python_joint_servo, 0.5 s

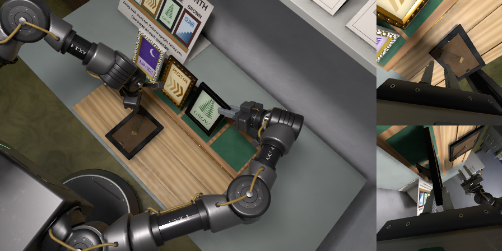R joints 98 45 -106 56 -63 66 47, 617 -333 216, -1 84 -54, -93 19 32, 15. L joints 115 -13 -123 87 -51 27 -53, 492 -54 130, 0 0 -100, -91 -42 0, 26. Torso joints 718. Base. Camera 202 -380 1108, 31 12 -94, 55 -83 8
right.servo_j([1.716, 0.791, -1.858, 0.983, -1.103, 1.154, 0.827])
right.gripper.move(0.015)
left.servo_j([2.013, -0.223, -2.155, 1.522, -0.896, 0.463, -0.933])
left.gripper.move(0.026)
torso.move(0.718)
base.move(0.000, 0.000, 0.000)

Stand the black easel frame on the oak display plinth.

right.servo_j([1.699, 0.791, -1.855, 0.978, -1.092, 1.155, 0.822])
right.gripper.move(0.000)
left.servo_j([1.916, -0.226, -2.133, 1.496, -0.951, 0.383, -0.964])
